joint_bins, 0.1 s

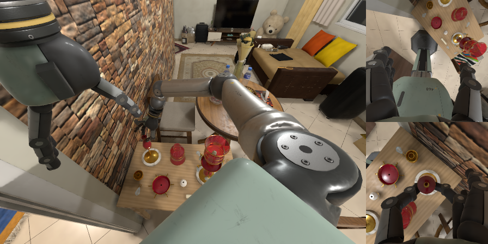R joints 77 40 -95 75 -58 18 124, 602 -170 228, -1 48 -87, 100 4 1, 18, tips 0 -19 144, 23 78 145, 0 16 146, -23 78 145. L joints 153 10 -97 106 -73 60 -79, 336 -28 671, 0 0 -100, 0 -100 0, 126, tips 0 76 145, 23 -74 147, 0 -74 147, -23 -74 147. Torso joints 855. Base. Camera 117 -52 860, 52 -42 -74, -63 -78 0

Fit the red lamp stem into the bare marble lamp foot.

126 127 127 125 130 128 126 6 128 128 128 128 128 128 128 128 128 128 128 128 128 128 128 128 128 128 128 255 128 128 128 128 128 128 128 128 128 128 128 128 128 128 128 128
